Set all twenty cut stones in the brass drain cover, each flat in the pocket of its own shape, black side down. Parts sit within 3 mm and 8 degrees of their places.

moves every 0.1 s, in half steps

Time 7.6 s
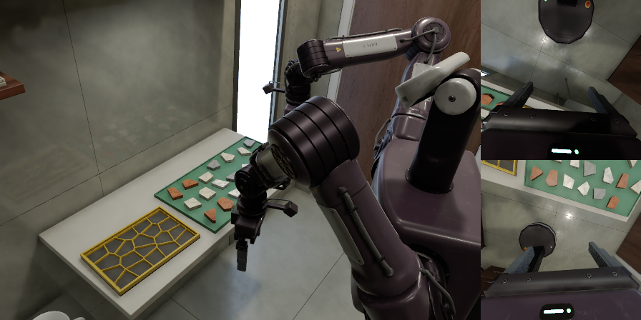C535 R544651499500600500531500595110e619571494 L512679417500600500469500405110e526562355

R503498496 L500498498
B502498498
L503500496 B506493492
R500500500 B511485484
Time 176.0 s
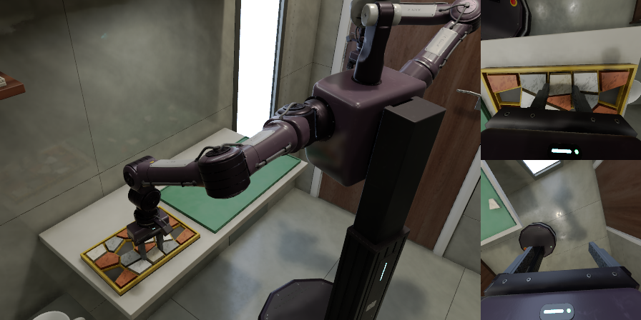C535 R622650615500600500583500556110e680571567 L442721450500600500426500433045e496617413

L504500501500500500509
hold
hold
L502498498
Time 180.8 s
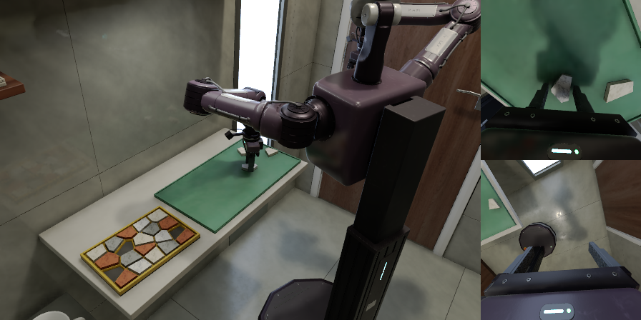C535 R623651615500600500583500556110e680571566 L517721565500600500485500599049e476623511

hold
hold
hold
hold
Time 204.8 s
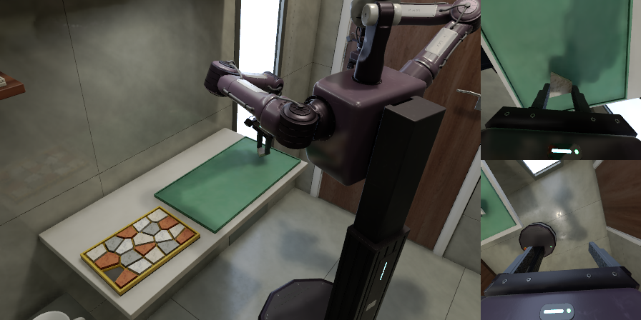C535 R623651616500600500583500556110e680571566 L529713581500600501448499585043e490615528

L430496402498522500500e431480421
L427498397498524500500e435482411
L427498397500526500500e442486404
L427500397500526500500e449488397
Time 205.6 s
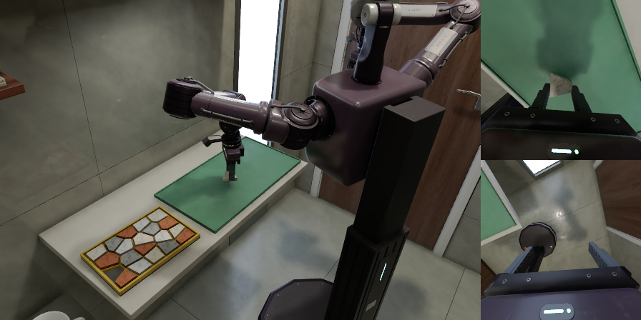C535 R623651615500600500583500556110e680571566 L498713540500600500481500598043e467610481

L427500397500524500500e497538357
L425498395500526502500e513534358
L425498395498526502500
L427500399498524500500
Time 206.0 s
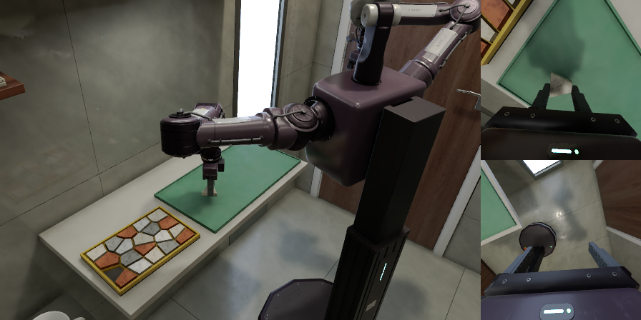C535 R622650615500600500583500556110e680571566 L480713515500600500502500600043e470618450

L427500399500524500500
L427500397500526502500e557544398
L427498397500526502500e555522418
L427498397498524502500e550498436
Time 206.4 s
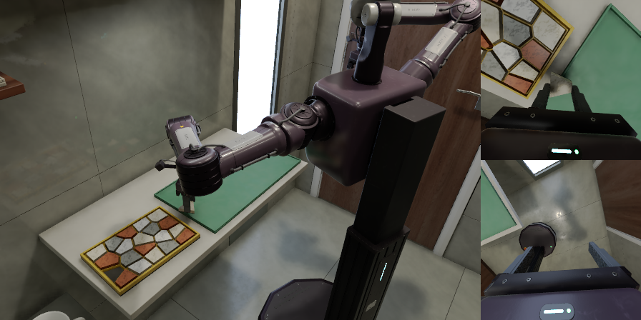C535 R622650615500600500583500556110e680571566 L466713495500600501519499598043e482627426

L425500395498524502500e541482451
Re498502502 L425498399500526500500e535468464
L427498399500526500500e527466476
L427498399500524502500e519466485
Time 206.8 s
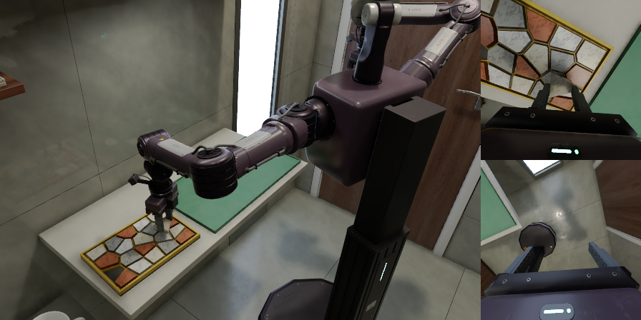C535 R622650615500600500583500556110e680571567 L447713470501600500539500592043e491621417

L427498399500524502500e512470492
L429500400500526502500e502486500
L432502402500524502500e495496505
L435506409500522502500e488502510
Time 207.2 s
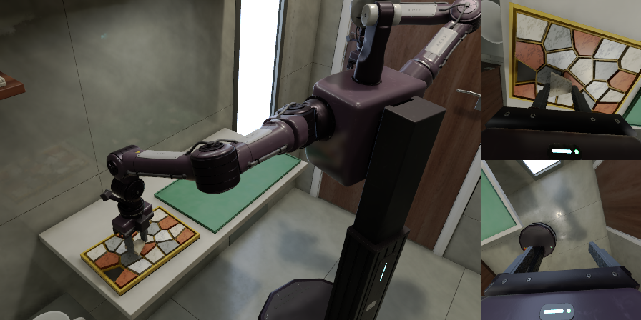C535 R622650615500600500583500556110e680571566 L431714448500600500555500584043e492617416

L445508421500520500500
L455508435500516500500
L468508452500512502500
L478506466500510502500
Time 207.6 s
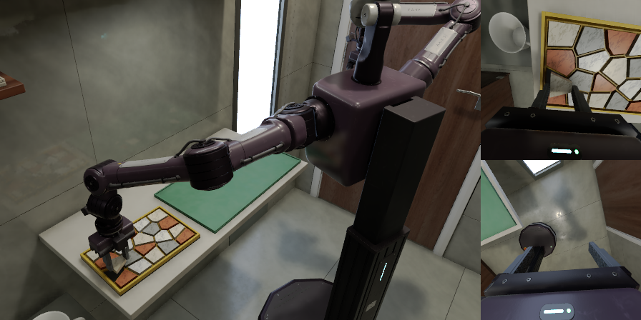C535 R622651615500600500583500557110e680571567 L421716435500600500564499577043e488618420

L487502479
L496500491
L501498496
hold
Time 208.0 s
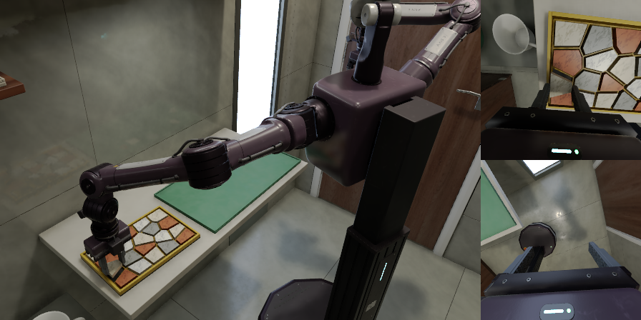C535 R622650615500600500583500556110e680571567 L420717433500600500565500576043e487618421

hold
hold
hold
L506498503
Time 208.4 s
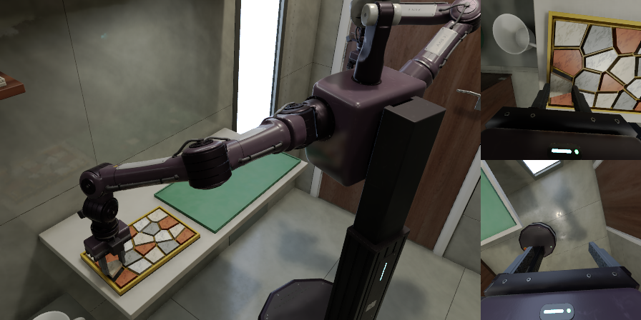C535 R622650615500600500583500556110e680571567 L420717433500600500565500576043e487618421

hold
L504496501
hold
hold
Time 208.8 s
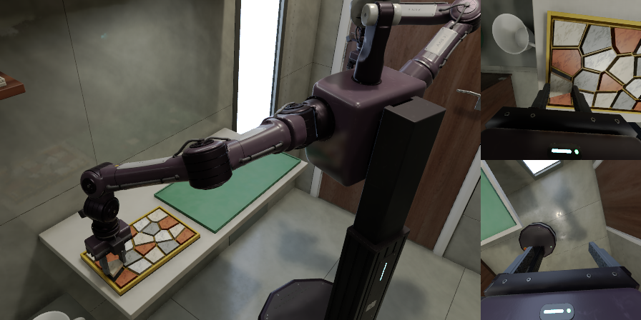C535 R622650615500600500583500556110e680571567 L420716434500600500565500576043e487618421

L502506500
L502516500
L502518498
L502512498
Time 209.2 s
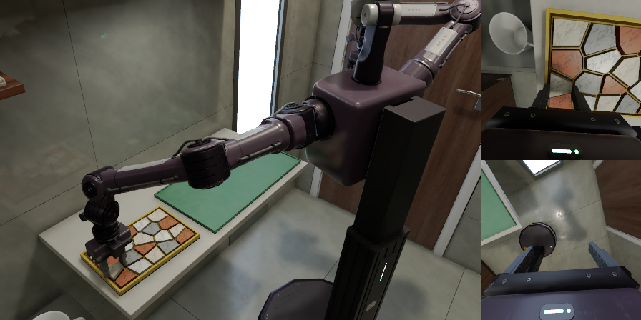C535 R622650615500600500583500556110e680571567 L420720434500600500565500576043e486618422

L502506498
L504502501500502500510
L504500501500502500509
hold
